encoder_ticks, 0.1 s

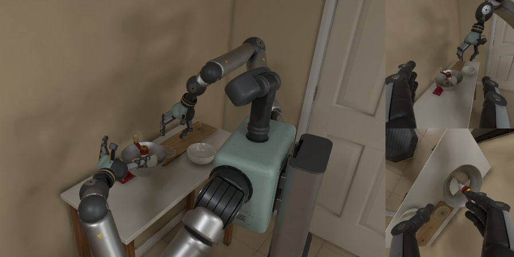R joints 146 45 -109 137 -71 20 152, 436 -158 309, 37 9 -92, 78 50 36, 62, tips 0 -40 145, 23 39 146, 0 39 147, -23 39 146. L joints 19 44 18 132 -66 25 155, 449 139 378, 28 -96 -7, -94 -26 -21, 126, tips 0 76 145, 23 -74 147, 0 -74 147, -23 -74 147. Torso joints 721. Base. Camera -158 891 1010, 38 -78 -49, -89 -45 4
3708,2556,805,3605,1241,2273,3778,62,0,-40,145,23,39,146,0,39,147,-23,39,146,2269,2553,2249,3547,1292,2332,3817,126,0,76,145,23,-74,147,0,-74,147,-23,-74,147,721,0,0,2048

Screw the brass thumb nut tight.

3723,2557,797,3612,1248,2279,3775,62,0,-41,145,23,39,146,0,39,147,-23,39,146,2271,2554,2248,3546,1292,2332,3819,126,0,76,145,23,-74,147,0,-74,147,-23,-74,147,720,0,0,2048
